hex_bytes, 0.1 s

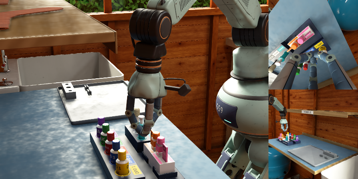R 21 381 828, -6 100 -2, -77 -6 -64, 0, tips 0 -4 145, 4 5 146, -6 4 145. Base. Camera 512, 0 32 95, 100 1 0

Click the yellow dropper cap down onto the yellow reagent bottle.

7E88DA8267BC7DF7FFAE8800800800800800800800800800800800800
